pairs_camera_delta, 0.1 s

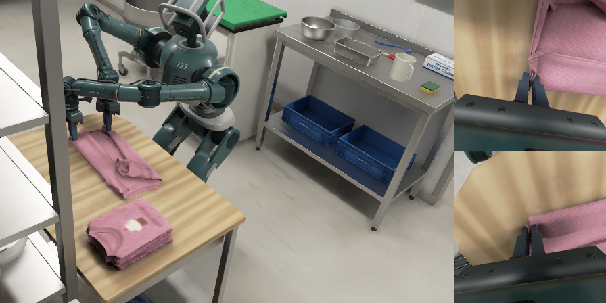R -485 -97 1872, -14 89 43, 64 41 -65, 6. L -595 -59 1793, -6 85 52, 63 43 -64, 8. Base. Camera 1892, 14 -80 -58

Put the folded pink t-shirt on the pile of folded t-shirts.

R: position x=+3 y=-6 z=-7 rotation rx=+0.6 ry=-0.1 rz=+0.3 grip=+1 | L: position x=+2 y=-4 z=-6 rotation rx=+0.6 ry=-0.1 rz=+0.3 grip=-1 | base forward=+0 left=+0 turn_left=+0.0
